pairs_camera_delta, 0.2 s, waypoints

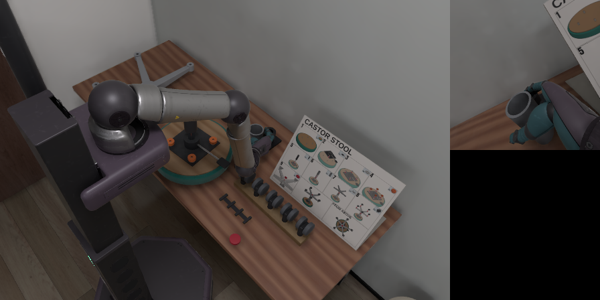R 125 -67 1610, -28 -43 86, 96 -22 20, 89, tips 15 -5 124, 24 99 125, 6 99 125, -10 40 66, -21 39 60. Base. Camera 1307, 1 -64 -77

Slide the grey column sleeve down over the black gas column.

position x=+0 y=+0 z=+0 grip=-10 thumb thumb_x=+0 thumb_y=+5 thumb_z=+0 index index_x=+0 index_y=-5 index_z=+0 middle middle_x=+0 middle_y=-5 middle_z=+0 ring ring_x=+0 ring_y=+0 ring_z=+0 little little_x=+0 little_y=+1 little_z=+0 | base forward=+0 left=+0 turn_left=+0.0
